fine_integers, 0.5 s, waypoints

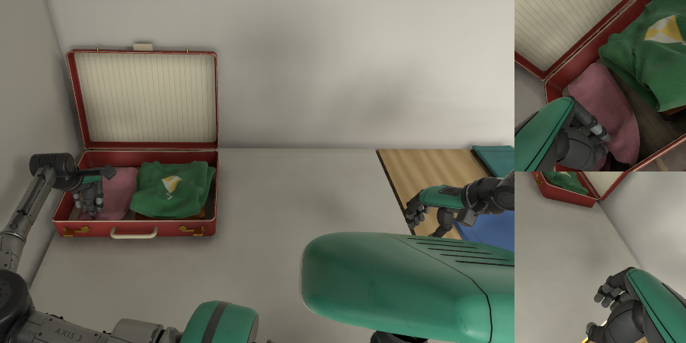R 524 -125 137, 1 0 -100, 66 75 1, 30, tips 15 24 124, 21 69 125, 4 70 125, -13 70 122, -28 72 109. L 477 635 46, -12 -4 -99, -97 -22 13, 0, tips 9 -37 124, 21 -49 125, 2 -52 127, -12 -48 122, -28 -50 110. Base. Camera -112 118 769, 75 15 -65, 22 -97 4
52404,-12499,13714,10971,29337,97,3042,1490,2406,12416,2086,6921,12489,389,6975,12517,-1253,6981,12187,-2763,7200,10908,47654,63455,4605,23733,-18872,-1135,0,912,-3677,12383,2099,-4876,12514,183,-5210,12743,-1227,-4846,12209,-2802,-5020,10956,0,0,0

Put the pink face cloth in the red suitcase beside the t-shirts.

52482,-12596,13679,10911,29366,93,3024,1492,2386,12408,2072,6994,12476,392,7101,12516,-1278,6917,12157,-2729,7188,10930,48626,63696,4920,23727,-18873,-1140,5328,1564,-1278,12445,2106,-7987,12522,441,-7974,12489,-1220,-8007,12156,-2787,-8199,10937,6,-3,-3
